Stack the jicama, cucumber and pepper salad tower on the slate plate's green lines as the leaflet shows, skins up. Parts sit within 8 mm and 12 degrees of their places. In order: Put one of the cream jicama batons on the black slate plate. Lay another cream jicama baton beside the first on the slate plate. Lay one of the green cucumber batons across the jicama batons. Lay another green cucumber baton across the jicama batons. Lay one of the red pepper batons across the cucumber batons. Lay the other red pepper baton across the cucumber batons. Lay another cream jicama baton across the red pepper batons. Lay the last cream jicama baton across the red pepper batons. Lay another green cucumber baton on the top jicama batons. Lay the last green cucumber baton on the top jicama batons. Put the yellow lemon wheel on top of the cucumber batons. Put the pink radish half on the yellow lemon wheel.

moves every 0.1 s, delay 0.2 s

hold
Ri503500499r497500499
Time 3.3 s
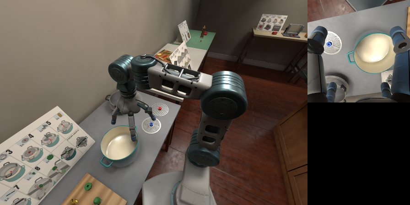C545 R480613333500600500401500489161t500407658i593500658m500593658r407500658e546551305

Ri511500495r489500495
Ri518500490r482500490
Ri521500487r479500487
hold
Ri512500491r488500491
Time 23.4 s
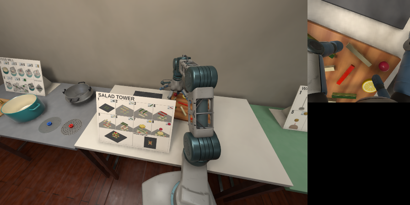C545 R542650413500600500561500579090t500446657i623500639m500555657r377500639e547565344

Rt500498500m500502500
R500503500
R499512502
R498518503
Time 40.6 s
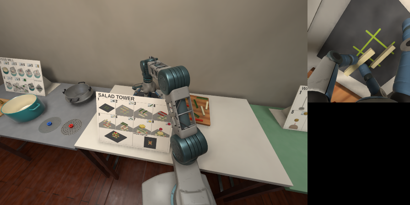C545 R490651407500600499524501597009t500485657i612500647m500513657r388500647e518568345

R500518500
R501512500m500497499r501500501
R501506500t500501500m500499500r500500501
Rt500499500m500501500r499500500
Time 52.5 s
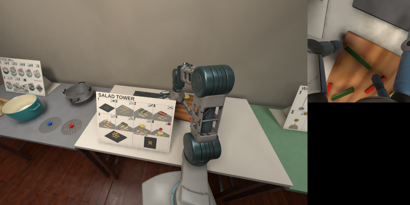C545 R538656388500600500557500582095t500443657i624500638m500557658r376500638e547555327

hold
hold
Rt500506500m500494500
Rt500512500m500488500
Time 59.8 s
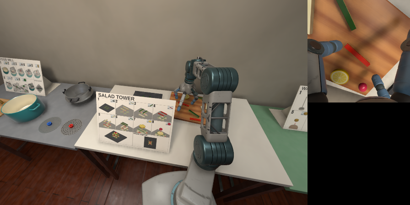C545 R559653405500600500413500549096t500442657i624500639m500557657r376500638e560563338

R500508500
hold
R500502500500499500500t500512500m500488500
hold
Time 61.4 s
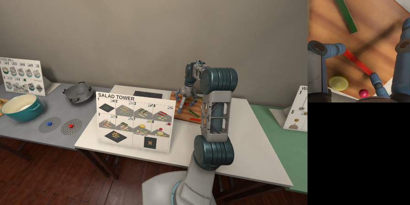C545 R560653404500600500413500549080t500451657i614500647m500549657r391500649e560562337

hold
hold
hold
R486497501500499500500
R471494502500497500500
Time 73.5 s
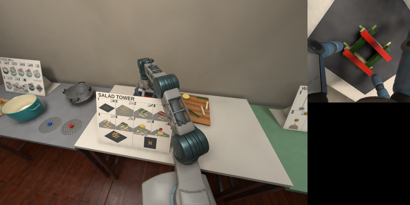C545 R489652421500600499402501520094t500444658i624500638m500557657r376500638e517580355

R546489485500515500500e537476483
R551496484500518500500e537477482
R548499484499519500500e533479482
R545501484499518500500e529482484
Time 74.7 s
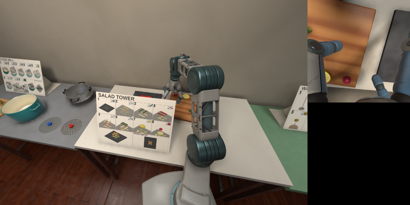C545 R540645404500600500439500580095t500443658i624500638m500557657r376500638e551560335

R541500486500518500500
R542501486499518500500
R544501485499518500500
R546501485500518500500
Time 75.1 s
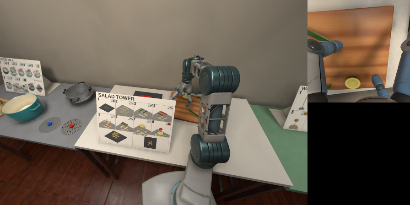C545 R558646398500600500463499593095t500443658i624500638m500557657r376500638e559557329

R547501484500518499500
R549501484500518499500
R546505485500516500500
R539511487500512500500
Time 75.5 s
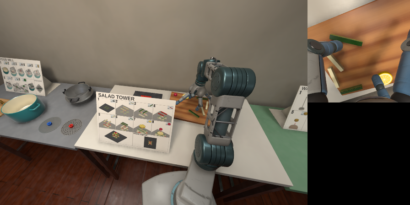C545 R577646392500600500489500599095t500443658i624500638m500557657r376500638e567556324

R526512491499508500500
R511506496
hold
hold
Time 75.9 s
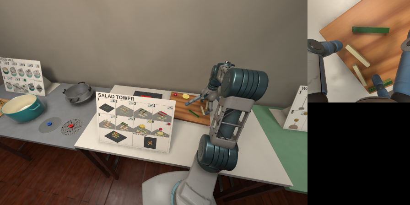C545 R591650387499600499506501600095t500443658i624500638m500557657r376500638e572557324

hold
hold
R498512502
R497523503
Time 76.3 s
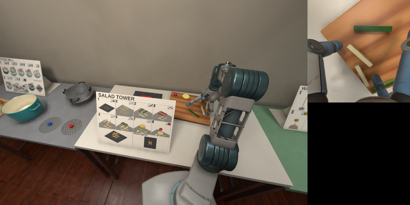C545 R591650387500600500505500600095t500443658i624500638m500557657r376500638e572557324

R497523502
R499516501
R500508500
hold
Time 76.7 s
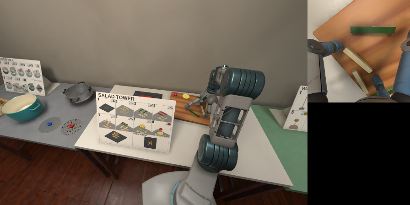C545 R590658388500600499505501600095t500443658i624500638m500557657r376500638e573558327

hold
Rt500506500m500494500
Rt500512500m500488500
Rt500512500
Rt500502500m500497500
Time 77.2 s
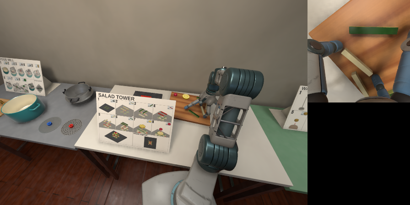C545 R591659388500600500505500600091t500445658i624500638m500555657r376500638e573559328

Rt500502499i497500502m500494499r503500502
Ri495500505r505500505
R500500499500500500500t500505499i493500506m500492499r507500506
R500494499i493500505m500493499r507500505
R500486499i494500504r506500504
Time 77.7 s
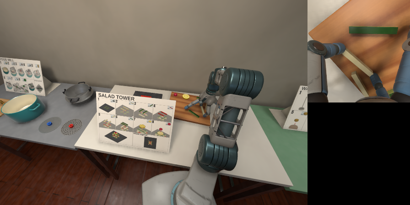C545 R591659388500600500505500600081t500450657i620500641m500550657r380500641e573558328

R500480500i494500504r506500504
R500479500i494500504r506500504
R500486500
R500495500i495500503r505500503
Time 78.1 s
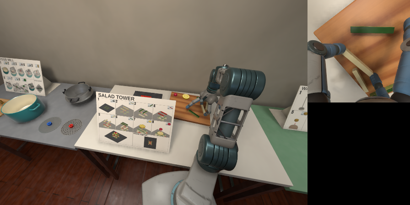C545 R590653388500600500505500600080t500451657i613500647m500550657r387500647e572557325

hold
hold
R486496504
R470493508500501500500
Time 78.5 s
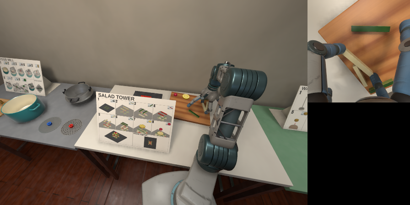C545 R590650388500600500505500600080t500451657i607500650m500550657r393500650e571557324

R456494511
R450496512500502500500
R448498513500502500500e479501507
R447498513500502500500
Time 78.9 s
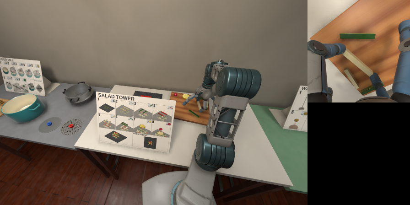C545 R577648391500600500506500600080t500451657i607500650m500550657r393500650e564556326

R447498513
R446498514500502500500
R447498514500502500500
R447498513500502501500
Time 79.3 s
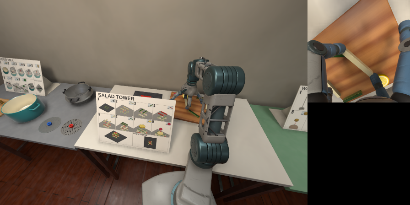C545 R555647397500600500509500600080t500451657i607500650m500550657r393500650e554557330

R447497513500502501500
R447497513500502500500
R447498514501502500500
R447498514501502500500
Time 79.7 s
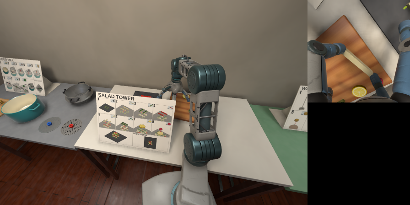C545 R532646403500600499513501599080t500451657i607500650m500550657r393500650e542559336

R448498514500502501500
R447498513500502501500
R447498513
R447498513501501500500
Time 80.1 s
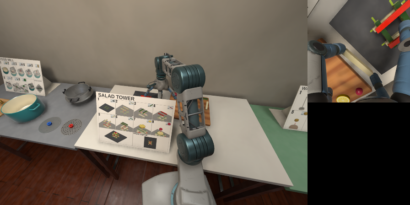C545 R510645409500600499516501599080t500451657i607500650m500550657r393500650e529564343

R449502513501502500500
R454506512
R467513509
R482519505
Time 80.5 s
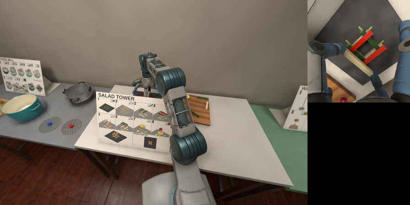C545 R488645414500600500519500598080t500451657i607500650m500550657r393500650e514573349

R494518502
R499512500t500503500m500495499
R500506500t500501500m500498500
Rt500499500m500501500
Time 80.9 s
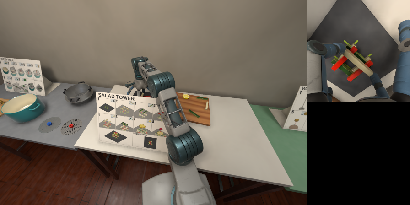C545 R481652416500600500519500598080t500451657i607500650m500550657r393500650e511577351

Rt500497500m500503500
Rt500495500m500505500
Rt500494500i508500495m500505500r492500495
Rt500496500i511500493m500503500r489500493
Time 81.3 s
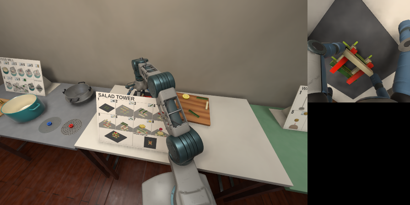C545 R481653416500600500519500598087t500447657i607500650m500553657r393500650e511577352

Rt500499500i511500492r489500492
Ri510500492r490500492
Rr493500494
Ri505500496
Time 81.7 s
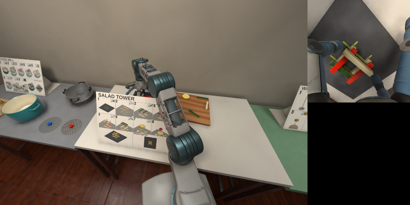C545 R481653416500600500519500598093t500444657i619500642m500556657r381500642e511577352

hold
hold
R504484500t500512500m500488500r499500499
R510470499500498500500
R527472496500493500500t500512500m500488500
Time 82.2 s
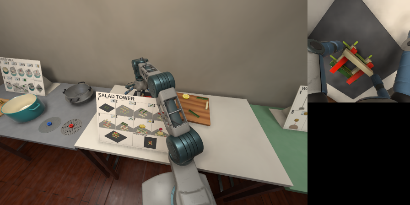C545 R481652416500600500519500598092t500445657i624500638m500555657r377500639e511576351

R544485494499489500500t500512500m500488500
R553495493499486500500t500512500m500488500
R555499493500484500500t500512500m500488500e539485490
R554501493500483500500t500512500m500488500
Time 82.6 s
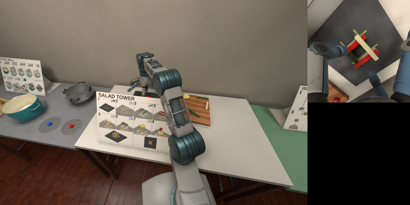C545 R494643415500600500507500600059t500462658i624500638m500539658r376500638e522569347

R555501493499483500500t500505500
R554501493499482500500t500504499i499500501m500494498r502500502
R552501493500481499500t500504500i500500499m500496500r499500500
R552501493500481499500t500503499i499500500m500497499r500500501
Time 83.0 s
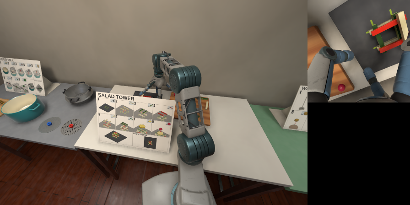C545 R517643412500600500482500598034t500474658i624500638m500527658r376500638e537564342

R552502493500482500500t500503499i496500504m500495499r505500504
R552502494499482500500t500501500i501500500m500499500r500500499
R551501494500482500500t500503499i498500502m500496498r502500501
R551501493500481499500t500499500i502500498m500499500r497500498
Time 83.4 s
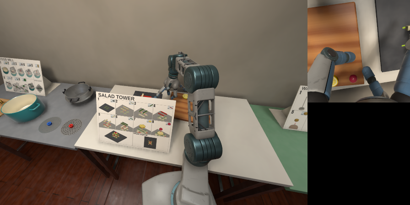C545 R542644408500600500452500588025t500478657i622500640m500522656r379500641e550561339

R552501493500481499500t500502499i498500502m500496499r501500501
R553502493500482500500t500499501i502500498m500501501r498500499
R554502493500482500500t500502499i497500503m500498499r504500503
R554502493500482499500t500502499i496500503m500498499r507500505
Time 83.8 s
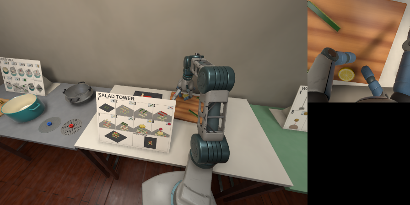C545 R561644406500600500432500574022t500479656i622500640m500520656r378500640e561561335

R554501493500483499500t500500501i501500499m500500501r499500499
R554502494500484500500t500501500i499500500m500498500r501500501
R553504493500486500500i495500504r503500503
R545509494500489499500t500498501i503500497m500504502r496500497
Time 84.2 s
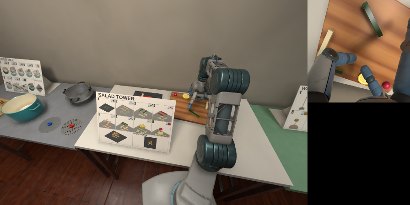C545 R584645403500600500416500554021t500480656i621500641m500519656r380500642e572562334

R535512496500492499500
R519510498
R507504499500499500500
hold
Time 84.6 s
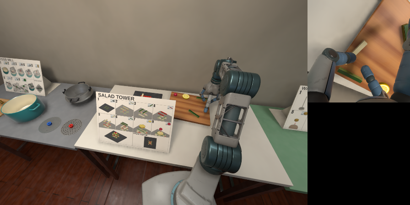C545 R602649400500600500409500540025t500478657i623500639m500522657r377500639e580565335

hold
R500512500
R500522500
R500522500
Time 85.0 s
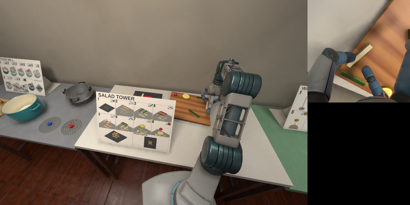C545 R602650400500600500408500540026t500478657i624500638m500523658r376500638e580566335

R500516499
R499508499
hold
R500501500
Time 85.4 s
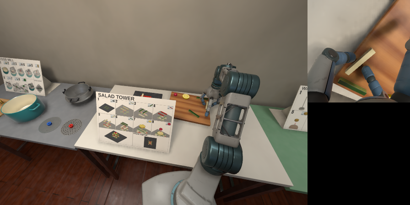C545 R602658400500600500408500540026t500478657i624500638m500522658r376500638e581567336

Rt500505500m500495500
hold
Rt500505500m500495500
Rt500499500m500495500
Rm500495500
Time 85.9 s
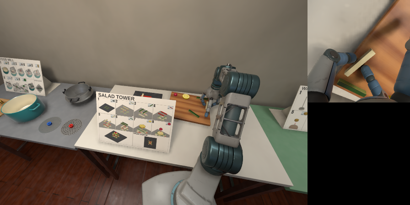C545 R602658400500600500409500540018t500481658i624500638m500518658r376500638e581567336

Rm500495500
Rm500495500
Rm500495500
Rm500495500
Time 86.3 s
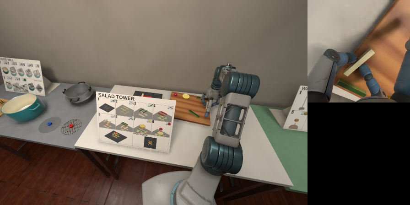C545 R602658400500600500408500540015t500480658i624500638m500513658r376500638e581567336

Rm500495500
Rt500503499i499500501m500497498
Rt500505498i497500503m500497497r503500503
R500500500t500506498i496500504m500496497r504500504
